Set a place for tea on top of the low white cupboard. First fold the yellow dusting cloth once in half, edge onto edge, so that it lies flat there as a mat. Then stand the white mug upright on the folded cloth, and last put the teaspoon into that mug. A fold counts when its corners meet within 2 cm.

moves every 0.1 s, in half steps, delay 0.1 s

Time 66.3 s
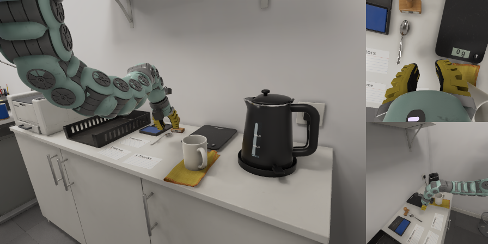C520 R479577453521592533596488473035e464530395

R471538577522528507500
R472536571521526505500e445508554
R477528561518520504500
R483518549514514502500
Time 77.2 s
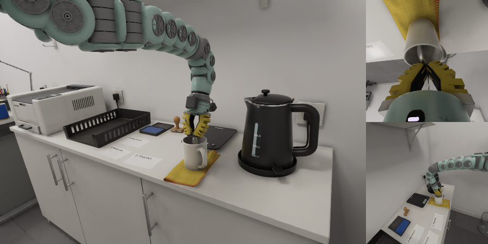C520 R504569408478589460588500452000e498499400

hold
R500500500500500500510
R500500500500500500508
hold
hold
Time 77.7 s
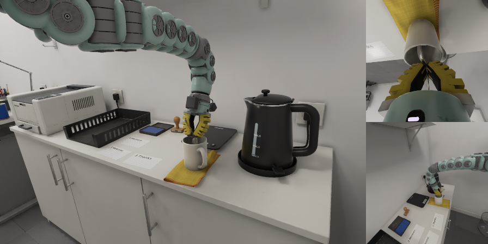C520 R504569408478589460588500452014e498499400

hold
hold
hold
hold
R501492502
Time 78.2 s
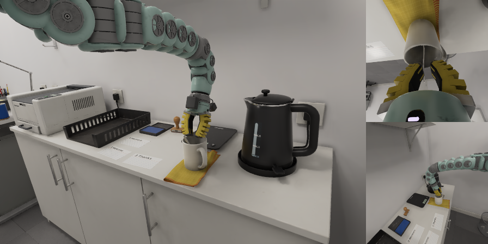C520 R504569408478589460588500452016e498499400

R503478508e499472513
R505464511e502460516
R506456515
R508452514
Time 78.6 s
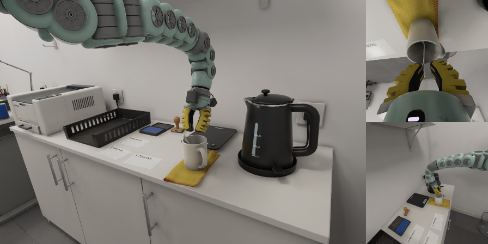C520 R505563410478589460588500452016e498492402

R507442517e500454514
R510428520500500500500e499444516
R513418525e496446518
R512426521e494458516
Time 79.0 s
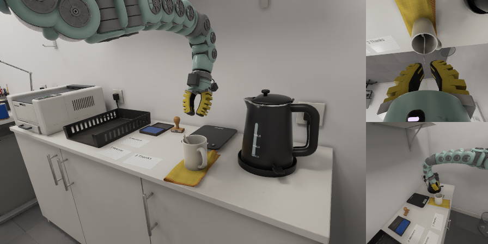C520 R507551413478589460588500452016e498484404

R507442517e492472516
R504466509e494490509
R498488501498500501500e498498501
Re500502500
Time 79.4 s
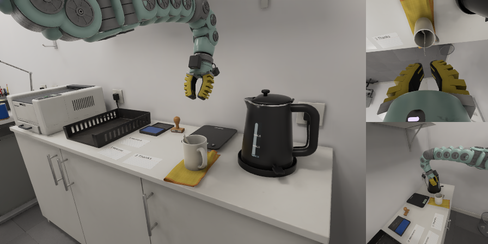C520 R508540416478589460588500452016e497477407

hold
hold
hold
hold
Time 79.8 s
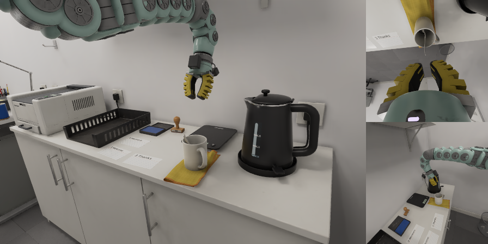C520 R508540416478589460588500452016e497478407

hold
hold
hold
hold
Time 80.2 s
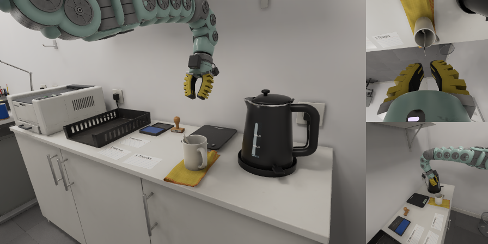C520 R508540416478589460588500452016e497478407

hold
hold
hold
hold
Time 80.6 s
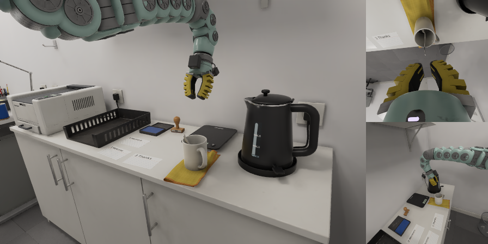C520 R508540416478589460588500452016e497478407

done
